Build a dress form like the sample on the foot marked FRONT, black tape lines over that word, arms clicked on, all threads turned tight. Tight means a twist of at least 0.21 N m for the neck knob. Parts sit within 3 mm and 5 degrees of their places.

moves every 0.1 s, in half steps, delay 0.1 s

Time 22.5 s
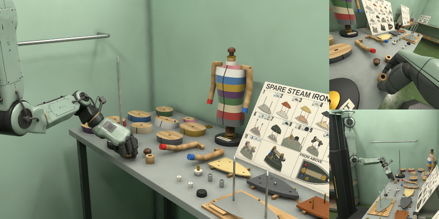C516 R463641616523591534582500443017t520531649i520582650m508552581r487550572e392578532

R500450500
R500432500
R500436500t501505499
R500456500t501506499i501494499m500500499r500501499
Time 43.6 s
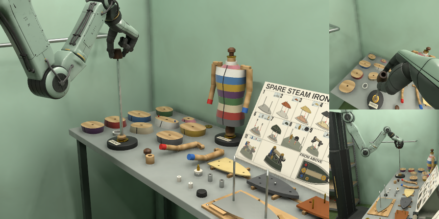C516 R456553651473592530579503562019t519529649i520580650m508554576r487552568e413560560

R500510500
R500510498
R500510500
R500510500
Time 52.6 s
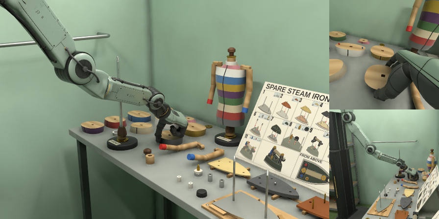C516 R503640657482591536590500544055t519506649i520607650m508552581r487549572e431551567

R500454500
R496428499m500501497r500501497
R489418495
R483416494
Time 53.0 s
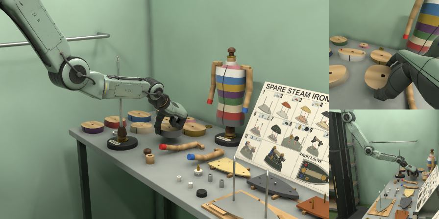C516 R502627657482591536590500544056t519506649i520607650m508553577r487551569e425555562

R477414492500500500500m500501499r500501498
R469412492
R464410489
R462408486
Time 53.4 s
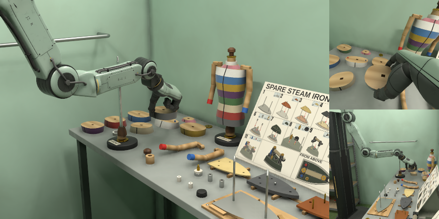C516 R494605654483592537590499543056t519506649i520607650m508554576r487552567e418559557

R460408488
R460408488
R462408488
R462408488
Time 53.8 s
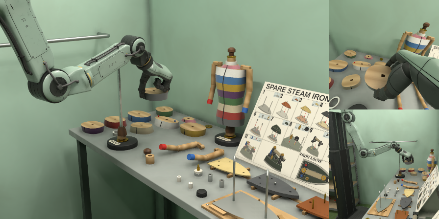C516 R486584651483591537590499543056t519506649i520607650m508554576r487552567e414561554

R462408488
R462408488
R462406488
R462408488
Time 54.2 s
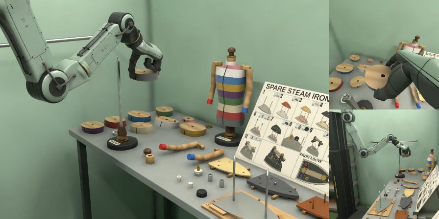C516 R477564649483591537590499543056t519506649i520607650m508554576r487552567e413561556

R466416489
R469428490
R477442494
R483456496
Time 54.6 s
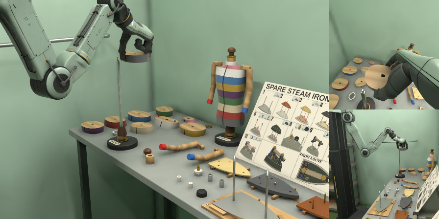C516 R471550647483591537590499543056t519506649i520607650m508554576r487552567e415559560

R490476498
R498492500500500500500
R500498500
hold
Rt502520500i501481500
hold
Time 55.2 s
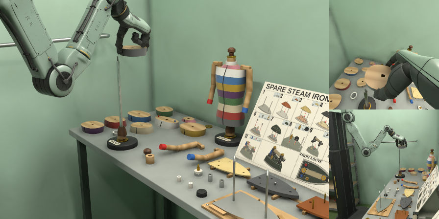C516 R470548646483591537590500543056t520506649i520607650m508554576r487552567e416558561

hold
hold
hold
hold
R474498506
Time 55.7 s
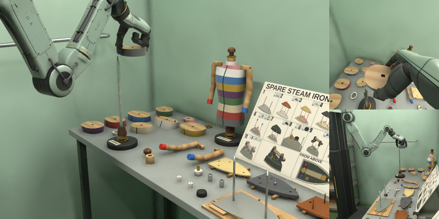C516 R470548646483591537590500543056t520505649i519607650m508554576r487552567e416558561

R448500512500498500500
R441500512500496500500
R448502512
R461504509500498502500
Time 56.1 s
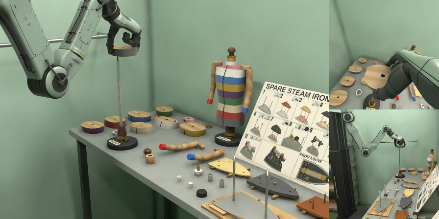C516 R458548649482591536589499545056t520505649i519607650m508554576r487552567e411560561

R476504506
R489502503
hold
hold
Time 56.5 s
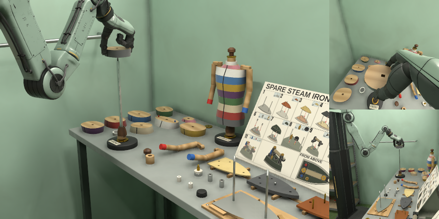C516 R455549650481591536589500545056t520505649i519607650m508554576r487552567e410560561

hold
R500504498t500521499
R500508500
R500510500
R498508500
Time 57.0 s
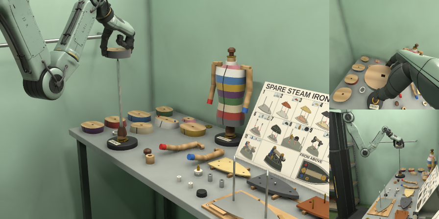C516 R455551650481591536589500545056t520506649i519607650m508554576r487552567e409560560

R499510498
R500510498
R500508500
R500508500
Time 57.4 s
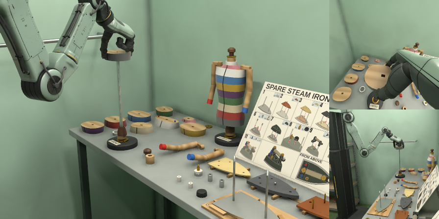C516 R455553650481591536589500545056t520506649i519607650m508554576r487552567e408561558

R500510500
R500510500
R500508500
R500508498
